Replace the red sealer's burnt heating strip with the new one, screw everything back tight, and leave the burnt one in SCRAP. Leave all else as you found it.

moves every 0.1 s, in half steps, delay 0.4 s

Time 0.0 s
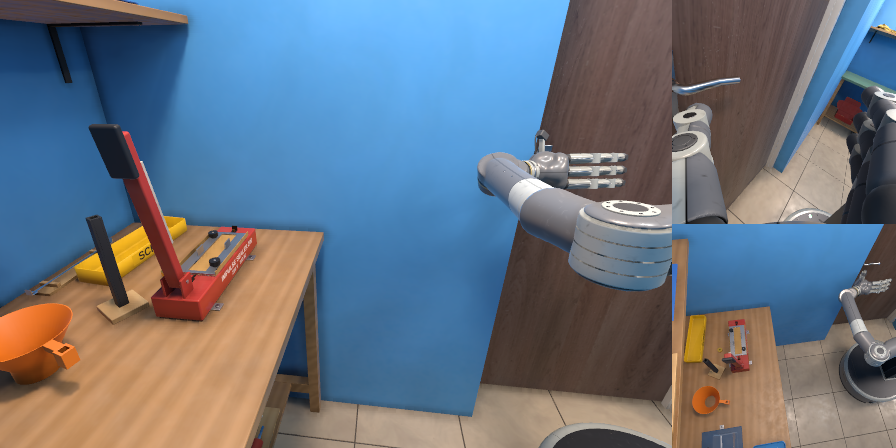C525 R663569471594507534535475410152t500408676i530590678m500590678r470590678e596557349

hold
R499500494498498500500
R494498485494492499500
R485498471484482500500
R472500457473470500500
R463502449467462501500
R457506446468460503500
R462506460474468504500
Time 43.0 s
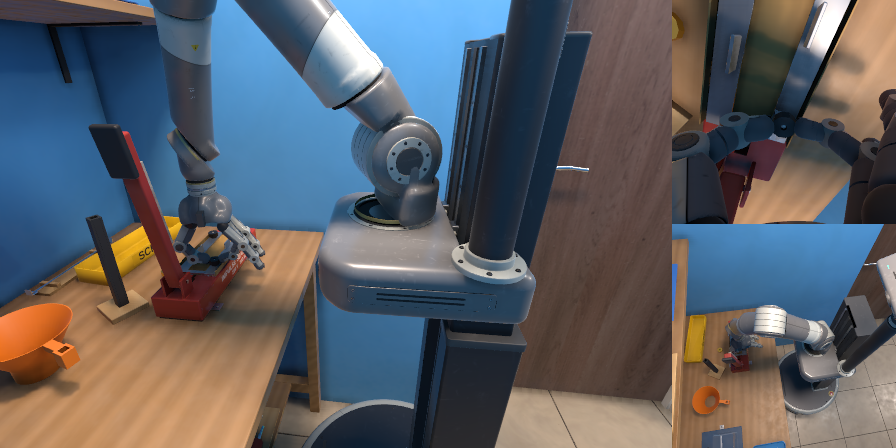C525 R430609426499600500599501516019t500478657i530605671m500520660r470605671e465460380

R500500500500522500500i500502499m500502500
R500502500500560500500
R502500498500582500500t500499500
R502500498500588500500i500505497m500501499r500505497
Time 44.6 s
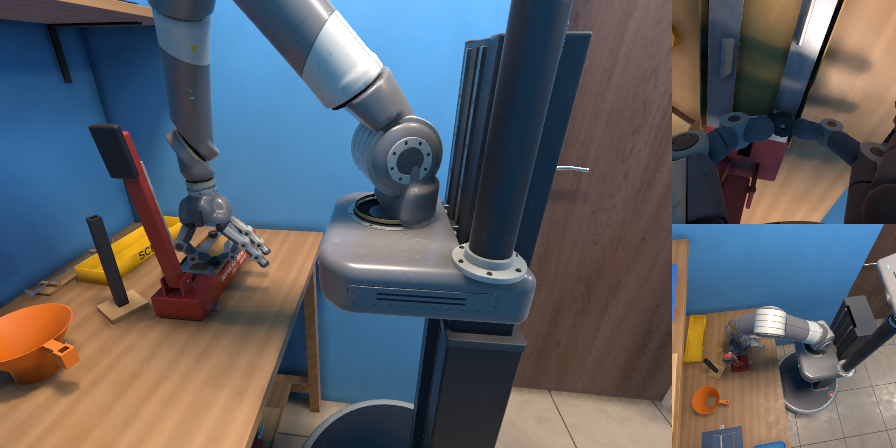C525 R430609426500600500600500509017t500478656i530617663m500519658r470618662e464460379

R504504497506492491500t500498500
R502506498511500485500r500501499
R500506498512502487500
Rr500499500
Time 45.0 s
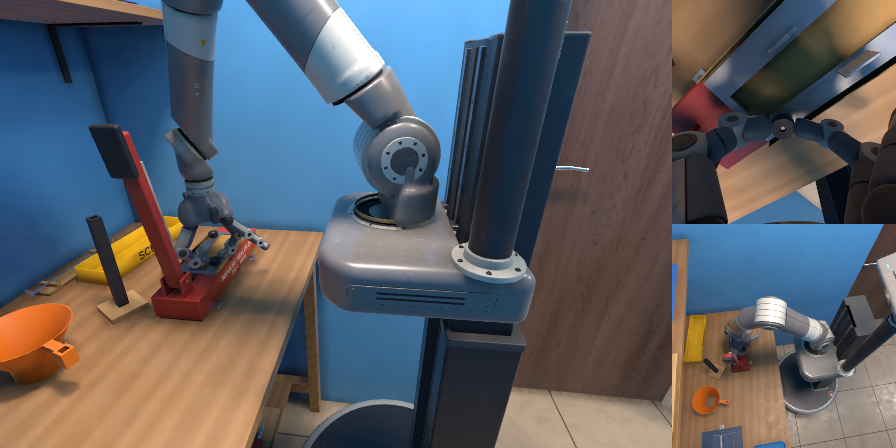C525 R429609426501600501574499567020t500476657i530618663m500520658r470621660e467458386

R500500502502500500500i500505496
hold
Rt500501500r500501499
Ri500502498r500501499
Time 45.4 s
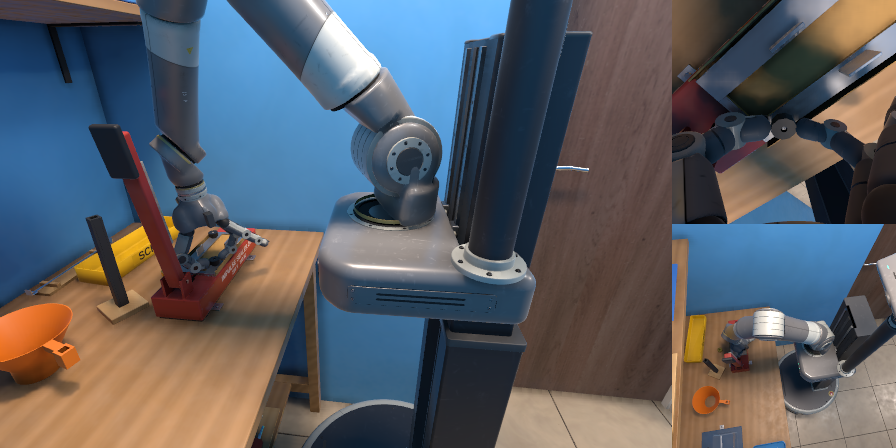C525 R430610426509599508574488567024t500475657i530616665m500522659r470621661e463461378

Rt500504501i500505495m500497501r500509492
Rt500505501
Rt500500501i500506495m500496501
Rt500502499i500504496m500497498r500506494
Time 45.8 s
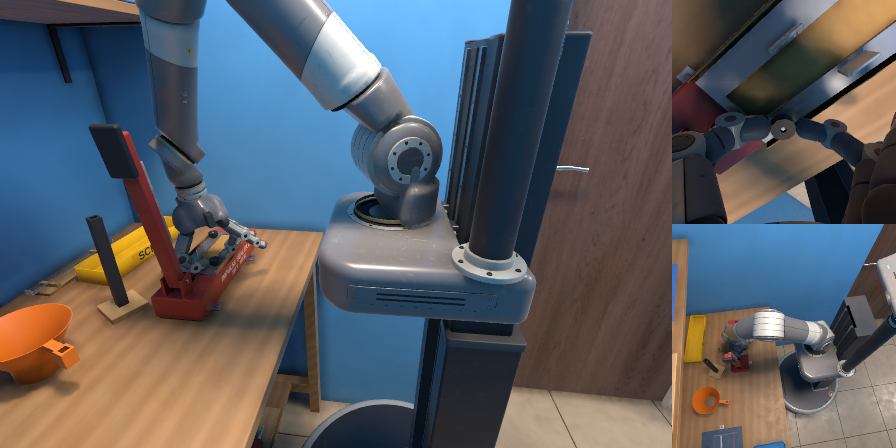C525 R430610426509599508573488567024t500474657i530620661m500522659r470615665e463461378

Rt500505497i500499500m500491495r500501499
Rt500508496i500495504m500488493r500497502
Ri500493505r500494504
Rt500509496i500495504m500487494r500495504
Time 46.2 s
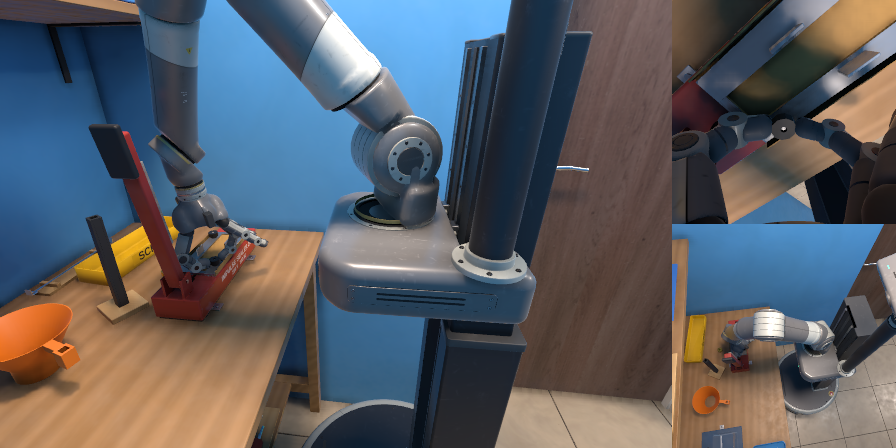C525 R430610426509599508573488567021t500477658i530620661m500521660r470619662e463461377

Rt500509497i500496502r500497502
Ri500499500
Ri500499500r500499500
Ri500494504r500497502
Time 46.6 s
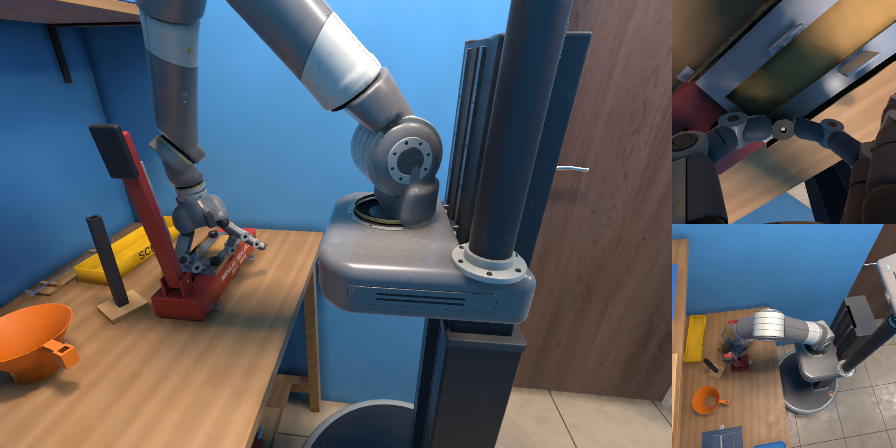C525 R430610426509599508573488567019t500477657i530613667m500519659r470612667e463461378

R500498500i500492505r500495503
R500496500
R502494500i500498501
R502494502i500499500r500498501
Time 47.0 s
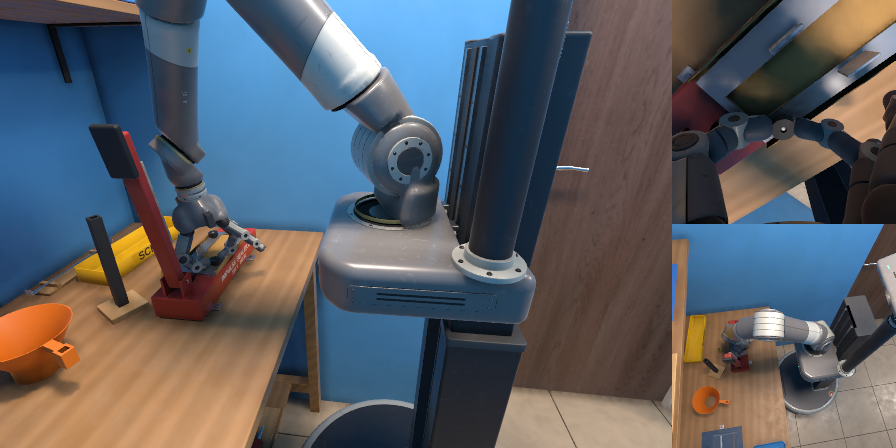C525 R430610426509599508573488567019t500478657i530608670m500519659r470608670e463461378

R500494502
R500492500i500498501m500488494r500498501
Rt500508496i500497501r500498501
R500496500
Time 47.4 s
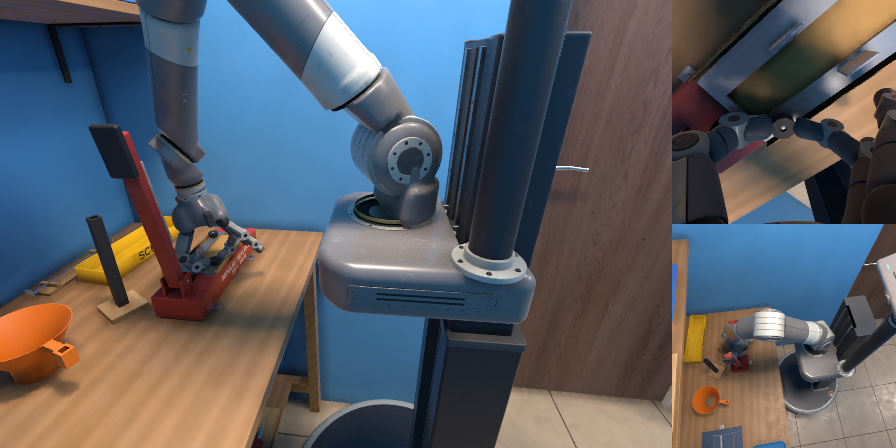C525 R430609426509599508573488567019t500477658i530601674m500519660r470604673e463461377

R500492500i500497501r500498501
R502488500i500497501r500498501
R502484500
R498480502
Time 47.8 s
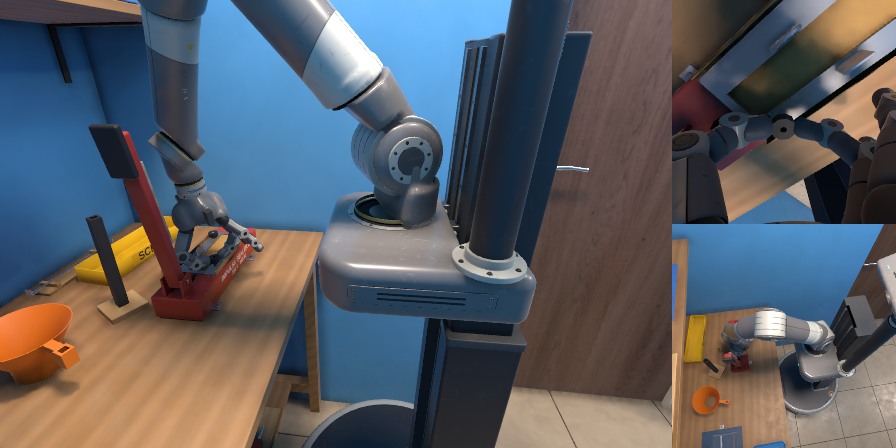C525 R430608426509599508573488567019t500477658i530600674m500519659r470602673e464460377

R490472512504496499500r500498501
R478464525508490498500
R462466544508484498500
R447474564510482498500
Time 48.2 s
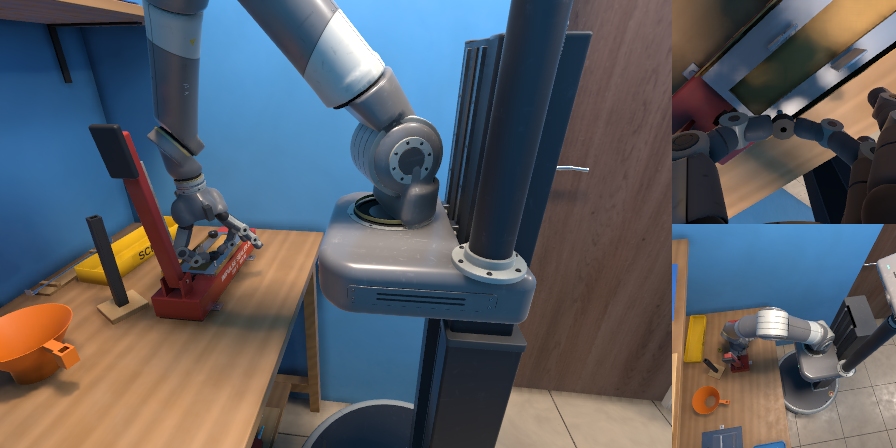C525 R430605426509599508573488567019t500477658i530595676m500519659r470600674e466459377

R442488579510480498500
R443498583508480498500
R446506584504478499500
R447512584502476498500
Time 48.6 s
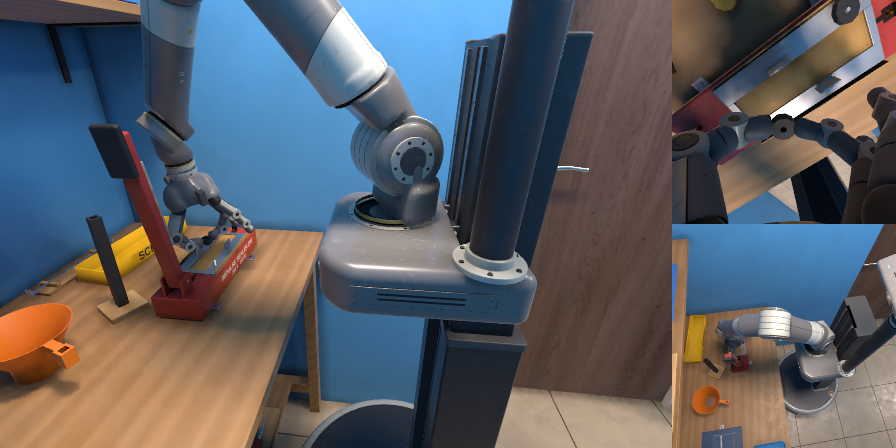C525 R423598434508599514567484572019t500477658i530595676m500519659r470599675e467458376

R450522586498474498500
R451532581494474501500
R454548575492476502500
R458562564492478502500
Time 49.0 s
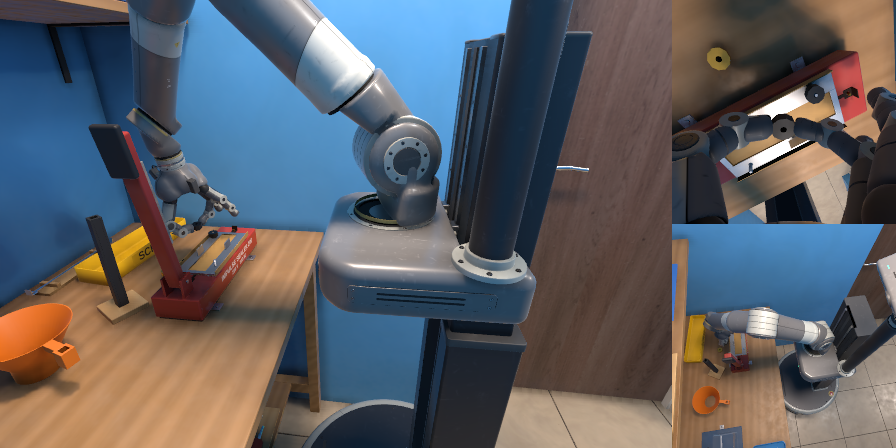C525 R411598452508598520554479582019t500477658i530595676m500519659r470599675e458465383

R466578546490484502500
R475582529492488502500
R487572515496494503500
R495554503499498504500t500506497m500491496r500499500
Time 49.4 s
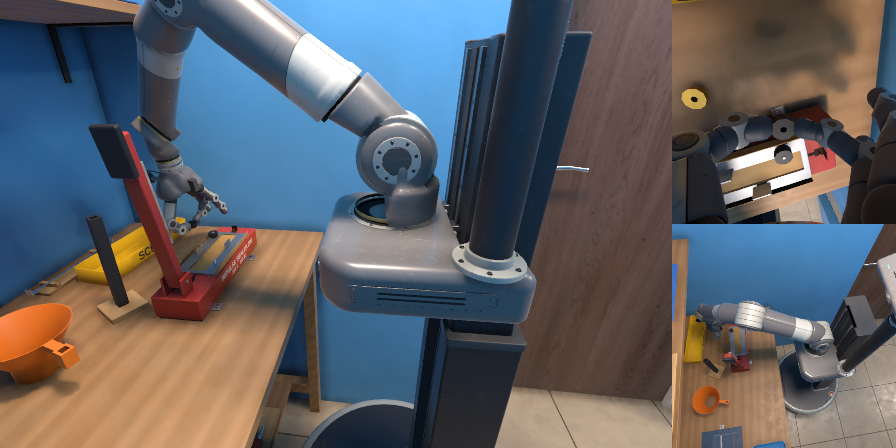C525 R400607469506599516537483591019t500477658i530595676m500519659r470599675e450475399

R500534500t500502499m500497499
R500522500t500499500m500501500r500501500
Rt500498500m500502500r500501500
R500504500500500500500t500496500m500503500
